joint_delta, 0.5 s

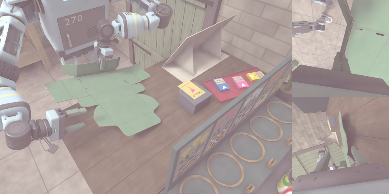R joints 76 38 -47 46 127 -89 -5, 591 -272 142, 0 94 -34, 1 -34 -94, 66. L joints 91 19 -93 125 -115 77 17, 296 -33 94, 0 -29 -96, 100 1 0, 3. Torso joints 458. Base. Camera 1097 -353 736, -54 42 -73, 61 79 0

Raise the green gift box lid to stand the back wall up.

R500500500500500500501500 L495534515526499475489498
